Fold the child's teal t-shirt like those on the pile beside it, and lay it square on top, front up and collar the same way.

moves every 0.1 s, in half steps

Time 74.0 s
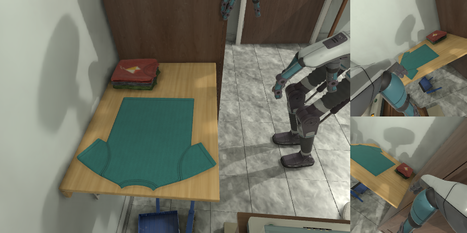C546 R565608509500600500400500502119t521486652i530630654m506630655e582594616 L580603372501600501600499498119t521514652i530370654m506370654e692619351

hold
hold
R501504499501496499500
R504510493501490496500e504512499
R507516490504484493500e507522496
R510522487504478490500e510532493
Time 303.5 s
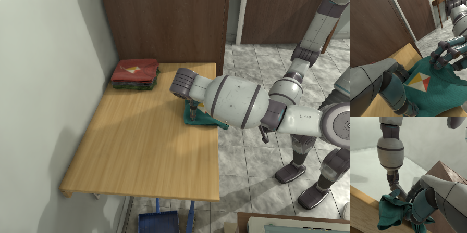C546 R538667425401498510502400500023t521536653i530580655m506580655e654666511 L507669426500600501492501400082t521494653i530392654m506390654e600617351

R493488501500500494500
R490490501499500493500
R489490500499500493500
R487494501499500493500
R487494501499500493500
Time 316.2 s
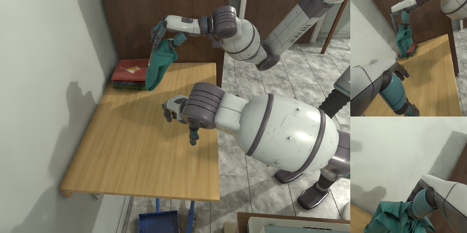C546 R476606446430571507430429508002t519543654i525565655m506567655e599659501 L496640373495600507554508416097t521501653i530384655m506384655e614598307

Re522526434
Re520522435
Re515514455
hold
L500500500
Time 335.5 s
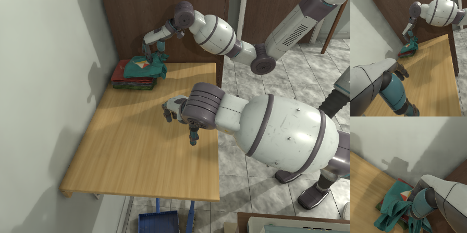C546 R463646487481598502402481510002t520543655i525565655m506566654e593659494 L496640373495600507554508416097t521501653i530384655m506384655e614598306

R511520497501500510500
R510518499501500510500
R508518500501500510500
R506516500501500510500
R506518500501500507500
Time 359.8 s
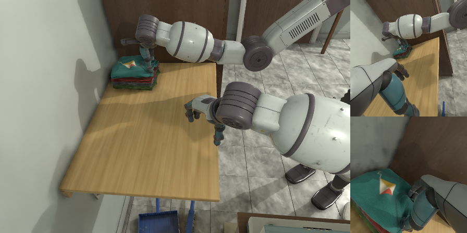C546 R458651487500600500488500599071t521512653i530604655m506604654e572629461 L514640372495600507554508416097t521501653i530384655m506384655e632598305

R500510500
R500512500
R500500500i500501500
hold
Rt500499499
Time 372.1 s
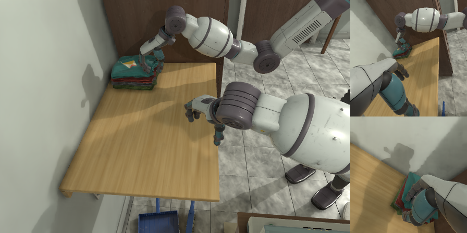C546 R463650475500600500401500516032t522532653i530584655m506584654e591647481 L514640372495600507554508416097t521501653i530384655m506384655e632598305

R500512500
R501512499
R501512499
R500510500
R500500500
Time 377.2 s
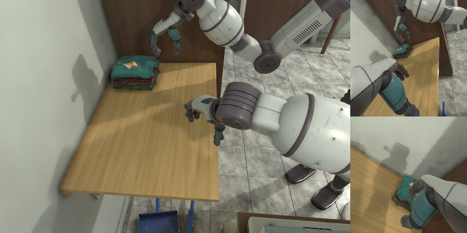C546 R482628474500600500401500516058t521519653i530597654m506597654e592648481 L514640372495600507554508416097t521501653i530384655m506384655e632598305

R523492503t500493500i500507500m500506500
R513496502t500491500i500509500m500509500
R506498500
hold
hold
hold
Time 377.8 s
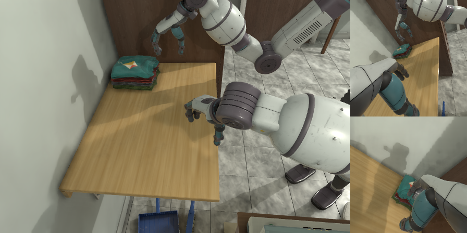C546 R484627474500600500401500516075t521510653i530606654m506606654e593649482 L514640372495600507554508416097t521501653i530384655m506384655e632598305

R504498501501500501500t501498500i500501500m500501500
R511494503500500503500t501499500m500500501
R518494502501500504500t500496500i500504500m500503500
R521492502500500506500t500499500i499501500m500501500
R521492502500500506500t500496500i499504500m500504500
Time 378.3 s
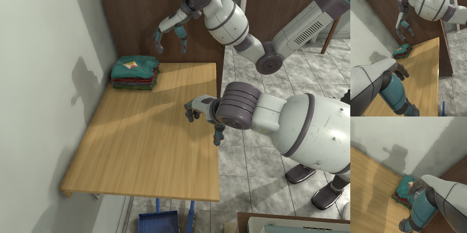C546 R487626474497600500401497516080t521508653i530609654m506608655e595650482 L514640372495600507554508416097t521501653i530384655m506384655e632598305

R523490503500500506500t500499500i500501500m500501500
R525492503503500506500t500496500i500504500m500504500
R525492503503500506500t500499500i500501500m500501500
R527490502501500507500t500496500i500504500m500504500
R528488503501500507500t500499500i500501500m500501500
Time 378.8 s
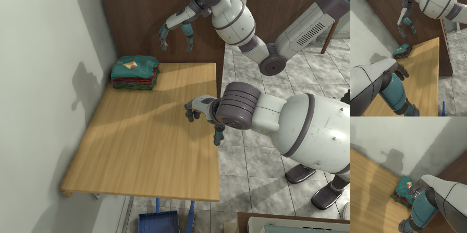C546 R492623475492600501402492516086t521505653i530611654m506611655e600653483 L514640372495600507554508416097t521501653i530384655m506384655e632598305

R528490503501498507500t500495500i500504500m500504500
R528490503501498507500t500498500i500501500m500501500
R528490503500500506500t500495500i500504500m500505500
R527490502501500504500t500499500i500501500m500502500
R524490502503500506500t500496500i500505500m500505500
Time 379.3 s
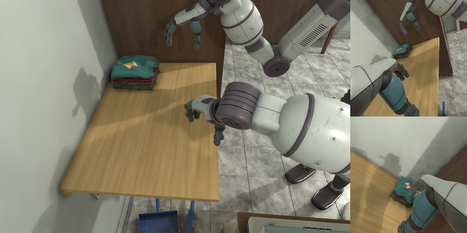C546 R500620476485599502402485515097t521499653i530616655m506617655e606656485 L514640372495600507554508416097t521501653i530384655m506384655e632598305

R524492502503500506500t500499500i500502500m500502500
R523492503500500506500t500495500i500505500m500505500
R520492503500500506500t500498500i500501500m500502500
R518494502t500495500i500504500m500504500
R516496502500500503500t500494500i500506500m500506500
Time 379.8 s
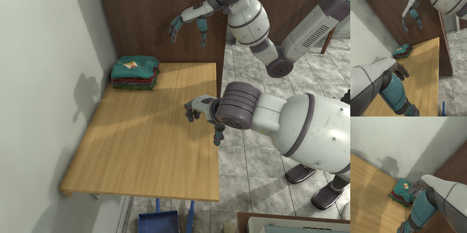C546 R505618477480598503403480515106t521495653i530621655m505621655e610659486 L514640372495600507554508416097t521501653i530384655m506384655e632598305

R510496502t501492499m500509500
Ri500505499
Ri500503499
hold
Rt500499500
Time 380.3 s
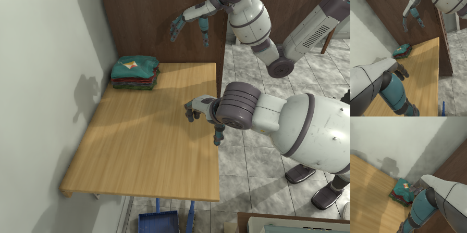C546 R506618477480598503403479515119t522487652i530629654m505630655e611659486 L514640372495600507554508416097t521501653i530384655m506384655e632598305

hold
hold
hold
hold
hold
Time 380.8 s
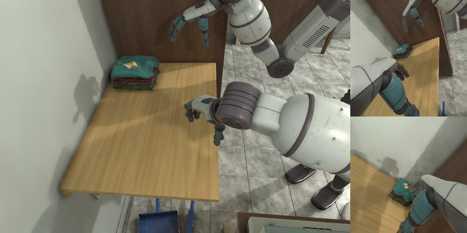C546 R506618477480598503403479515119t522486652i530629654m505630655e611659486 L514640372495600507554508416097t521501653i530384655m506384655e632598305

hold
hold
hold
hold
hold
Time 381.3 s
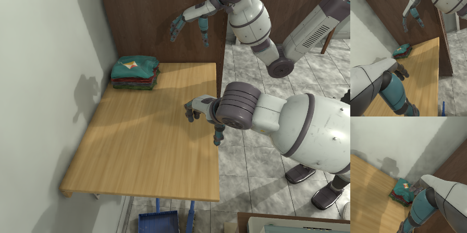C546 R506618477480598503403479515119t522486652i530629654m505630655e611659486 L514640372495600507554508416097t521501653i530384655m506384655e632598305

done
